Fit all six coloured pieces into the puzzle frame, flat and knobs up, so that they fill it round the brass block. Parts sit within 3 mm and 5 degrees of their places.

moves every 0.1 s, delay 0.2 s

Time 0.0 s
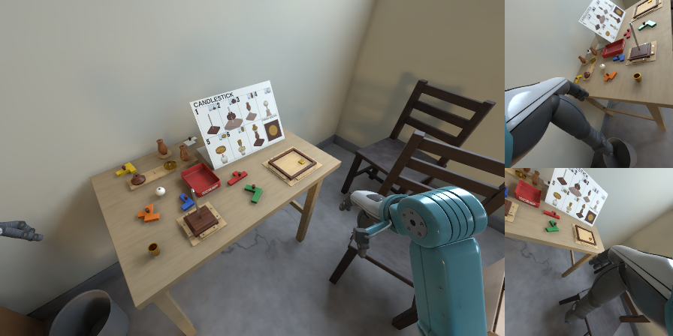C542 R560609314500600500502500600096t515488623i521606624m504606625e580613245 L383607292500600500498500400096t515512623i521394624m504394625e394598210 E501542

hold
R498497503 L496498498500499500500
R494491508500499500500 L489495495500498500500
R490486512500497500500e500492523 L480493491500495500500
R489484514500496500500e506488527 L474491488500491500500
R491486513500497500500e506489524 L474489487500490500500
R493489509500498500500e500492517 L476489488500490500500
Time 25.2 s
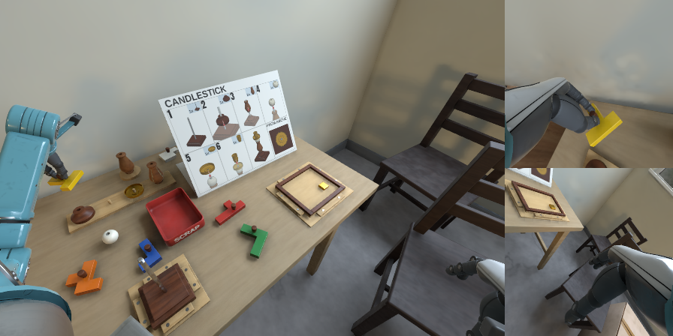C542 R588600272500600500545500589096t515488623i521606624m504606625e595604204 L370604353501599515600501490001t515465624i516442626m507457566e397591278 E530542

L561490499499534499500m500499499e502504495
L562491499500532499500e503503500
L562491499500529499500e503501506
L563491498500526499500e495491510
L563491499500523499500e483474513
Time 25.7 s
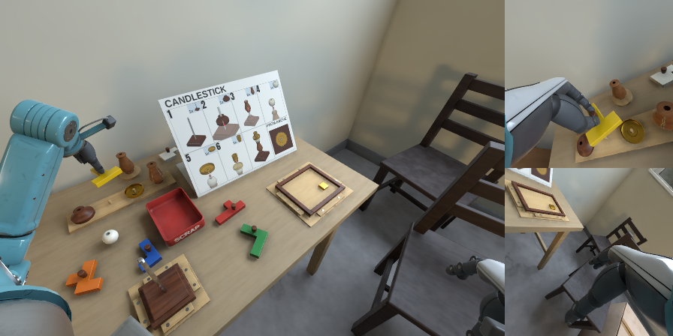C542 R588600273500600500545500589096t515488623i521606624m504606625e595604204 L402596352509599512577501436002t515465624i516442626m507456563e398593275 E530542

L563492499500519499500e477459519
L563493499499516499500e481452528
L557495499499512498500e491455532
L549495500500508498500
L544496500500505498500
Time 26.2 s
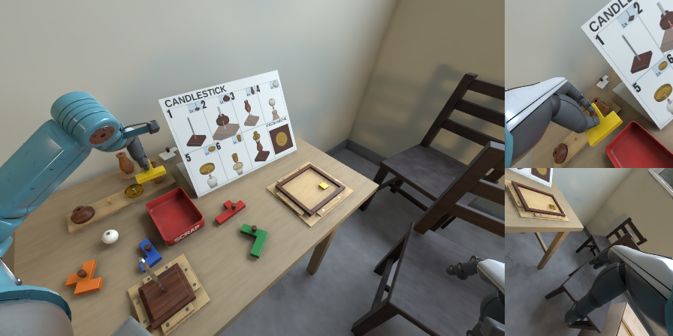C542 R588600272500600500545500589096t515488623i521606624m504606625e595604205 L436592351512599507546501411002t515465624i516442626m507455563e390577285 E530542

L539497501500503499500
L535497503
L534498504t502491498m500499499
L539499504499500499500
L547499506499498499500e546508531
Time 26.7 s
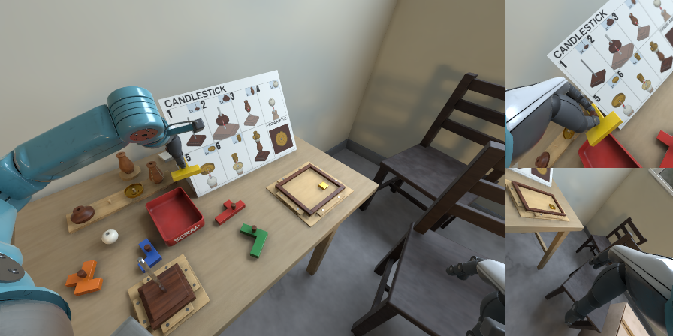C542 R588600272500600500545500589096t515488623i521606624m504606625e595604205 L459590351513599506538501408002t515465624i516442626m507455563e397567302 E530542

L554500509500496499500e545486535
L557502513501494499500e547476534
L559505515501492499500e554478530
L560509516500492500500e558484523
L560512515500494500500e558484516
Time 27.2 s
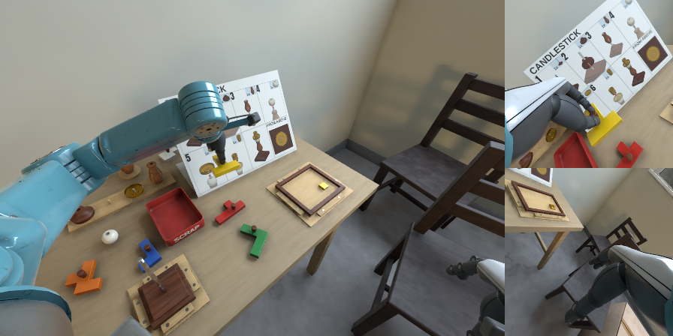C542 R588600272500600500545500589096t515488623i521606624m504606625e595604204 L482590354513599506542500409002t516466625i516442626m507454562e421568318 E530542

L560513511e556489509
L560515504e556498501
L560517494e556504495
L558518485500500498500e554506490
L553520479e550508487
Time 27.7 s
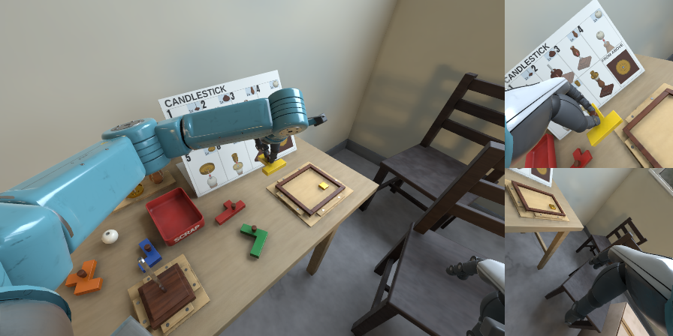C542 R588600272500600500545500589096t515488623i521606624m504606625e595604204 L517596362512599507551500414002t516466625i516442626m507454562e453561326 E530542

L545522478
L531525482
L518526488
L508522495
L502516498500500500500
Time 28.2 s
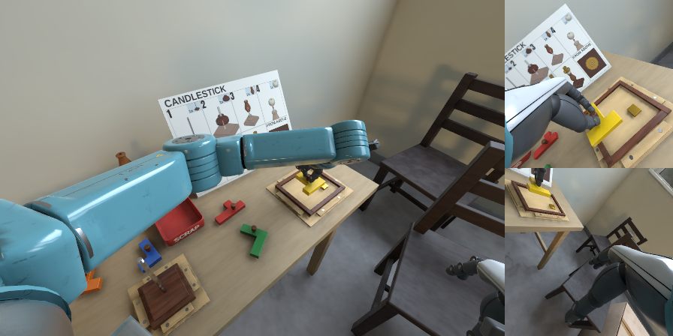C542 R588600272500600500545500589096t515488623i521606624m504606625e595604204 L542606353513599507551500414002t516466625i516442626m507454562e477565319 E530542

L500508500
hold
hold
hold
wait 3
L500501500
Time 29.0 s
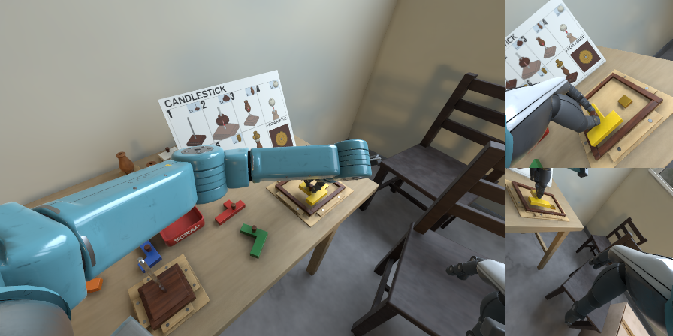C542 R588600272500600500545500589096t515488623i521606624m504606625e595604204 L545614351513599508551500414002t516466625i516442626m507454562e479569317 E530542

L499502501
L499504502
L500505502
L500506500
L500505500500499500500
L500503500
